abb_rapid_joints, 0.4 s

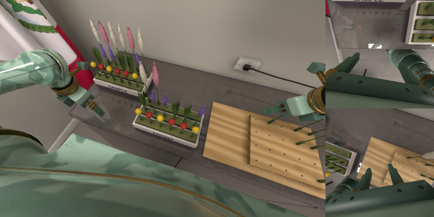R joints 70 69 -71 123 97 -86 47, 441 -270 253, 30 19 -94, 53 -85 0, 47. L joints -36 76 26 139 101 -102 59, 276 373 203, 7 -2 -100, -24 -97 0, 110. Torso joints 382. Base. Camera 115 21 637, 48 16 -86, 31 -95 0
T_ROB_R: MoveAbsJ [70.3,68.5,-71.1,123.4,97.2,-85.5,47.3], vmax, fine, tool0;
T_ROB_R: g_MoveTo 46.6;
T_ROB_L: MoveAbsJ [-35.8,75.9,25.6,139.2,100.6,-101.7,59.4], vmax, fine, tool0;
T_ROB_L: g_MoveTo 110.0;
Set_torso [381.6];
Set_base [0.0,0.0,0.0];

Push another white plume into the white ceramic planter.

T_ROB_R: MoveAbsJ [67.1,75.3,-69.4,112.5,96.7,-79.6,43.7], vmax, fine, tool0;
T_ROB_L: MoveAbsJ [-35.7,76.1,25.4,139.1,100.6,-101.6,59.4], vmax, fine, tool0;
Set_base [0.2,0.1,0.0];
